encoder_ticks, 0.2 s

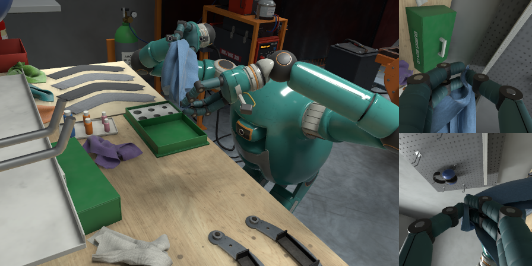R joints 114 55 -30 132 -145 79 70, 486 -3 417, 83 54 14, 6 16 -99, 0, tips 0 -6 143, 12 6 145, -12 7 145. L joints 144 92 -77 121 -102 54 77, 561 154 325, 85 -38 -37, 48 24 84, 0, tips 0 6 143, 12 -9 146, -12 -9 145. Torso joints 377. Base. Camera 978 697 654, -56 -66 -51, -79 61 7
3347,2672,1704,3547,398,2946,2840,0,0,-6,143,12,6,145,-12,7,145,3685,3089,1167,3427,882,2666,2922,0,0,6,143,12,-9,146,-12,-9,145,377,0,0,2048

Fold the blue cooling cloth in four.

3360,2639,1721,3537,414,3012,2915,0,0,2,140,12,0,142,-12,2,143,3689,3091,1169,3426,897,2675,2914,0,0,-2,139,12,-2,143,-12,-3,143,377,0,0,2048
